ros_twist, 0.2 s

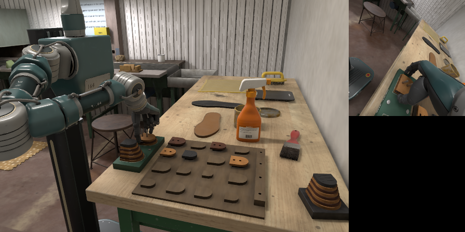R 320 -22 946, 0 -1 -100, -13 99 -1, 62, tips 15 8 124, 24 85 125, 7 85 126, -10 41 61, -21 40 55. Camera 781 -703 1314, -42 84 -35, 90 44 -3

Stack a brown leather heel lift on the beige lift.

twist: {linear: {x: 0.005, y: 0.000, z: 0.068}, angular: {x: 0.00, y: 0.00, z: 0.00}}
gripper: {position: 0.062}
thumb: {thumb_x: 0.000, thumb_y: 0.000, thumb_z: 0.000}
index: {index_x: 0.000, index_y: 0.000, index_z: 0.000}
middle: {middle_x: 0.000, middle_y: 0.000, middle_z: 0.000}
ring: {ring_x: 0.000, ring_y: -0.002, ring_z: 0.012}
little: {little_x: -0.002, little_y: -0.002, little_z: 0.012}
